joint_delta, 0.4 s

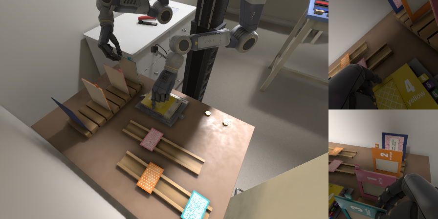R joints -20 -7 43 108 48 -83 -12, 387 -175 151, -10 58 -81, 99 11 -5, 0, tips 15 39 124, 24 54 125, 5 54 125, -9 41 58, -21 40 52. L joints -16 -9 -14 101 -26 -63 41, 394 82 52, 0 1 -100, -99 -11 0, 63, tips 15 6 124, 15 -100 125, 6 -44 74, -10 -40 66, -21 -39 60. Torso joints 752. Base. Camera 742 383 571, -48 -38 -79, -63 77 1

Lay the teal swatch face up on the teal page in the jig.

R513545511546528414572500t503520491i498491496m500490495r499501499l500501499 L552529574519593501350504t500503499i500497499m500500500r500500500l500500500
